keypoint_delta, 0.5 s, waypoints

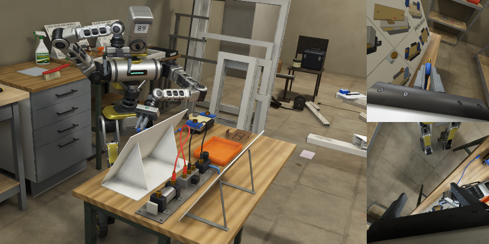R -293 495 1882, 0 100 0, 91 0 42, 110. L -157 719 1699, -30 57 -77, -93 -1 36, 13. Base. Camera 865, 3 37 93, 100 -7 0

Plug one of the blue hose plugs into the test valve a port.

R500500500 L532329530488465487461465494
